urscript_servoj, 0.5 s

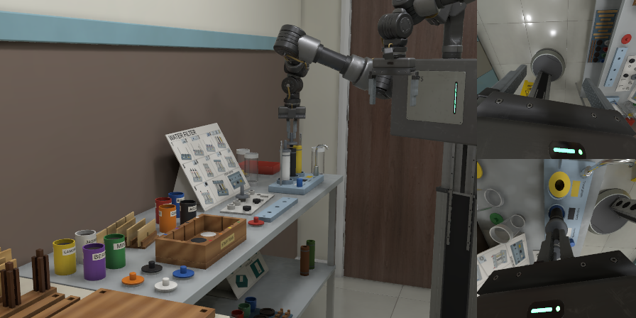R joints 118 30 91 121 64 13 -111, 190 -631 212, 0 -1 -100, -73 68 0, 12. L joints 142 10 -116 105 -61 45 -160, 452 81 407, 0 0 -100, 26 -97 0, 110. Torso joints 804. Base. Camera 1801 1143 528, -59 -79 -17, -80 60 0
servoj([2.0644, 0.5161, 1.5834, 2.1173, 1.1163, 0.2224, -1.9324]) # right
rq_move(227) # right
servoj([2.4801, 0.1675, -2.0280, 1.8315, -1.0562, 0.7927, -2.7875]) # left
rq_move(0) # left
set_torso([0.804])
set_base([0.000, 0.000, 0.0000])

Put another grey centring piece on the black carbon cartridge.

servoj([2.0600, 0.5285, 1.5958, 2.1103, 1.1174, 0.2164, -1.9316]) # right
rq_move(254) # right
